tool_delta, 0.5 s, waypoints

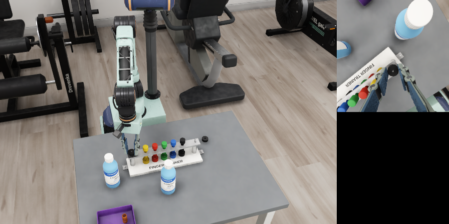R -143 1027 909, 1 100 0, -99 1 14, 29. Base. Camera 2034, 1 67 74, 100 -1 0

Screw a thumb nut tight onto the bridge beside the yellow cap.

R500501500500499551488 B500500500
